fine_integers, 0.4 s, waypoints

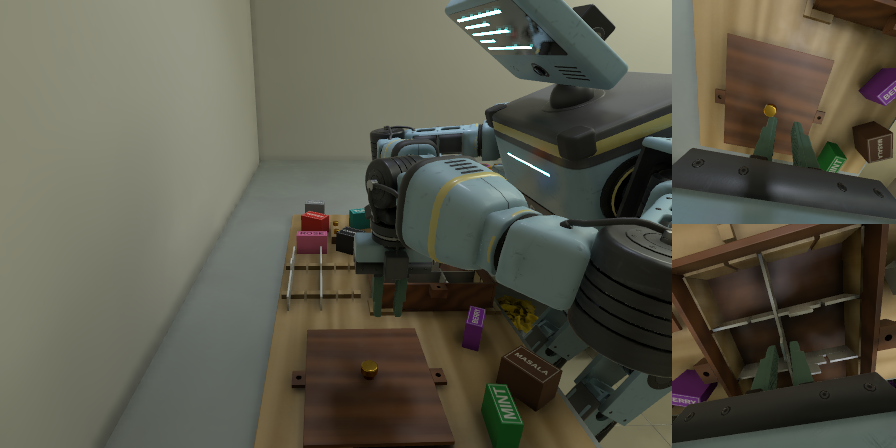R 321 -55 75, 0 0 -100, 0 -100 0, 18. L 451 218 142, 0 -1 -100, -100 0 0, 21. Base. Camera 558 754 511, -4 -92 -39, -100 4 2
32101,-5451,7531,-31408,40,70,1811,45091,21806,14172,22181,-22221,113,2122,0,0,0

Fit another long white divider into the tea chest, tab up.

35562,-5809,10937,-31262,2849,35,2007,45092,21809,14173,22181,-22221,114,2122,-3,0,0
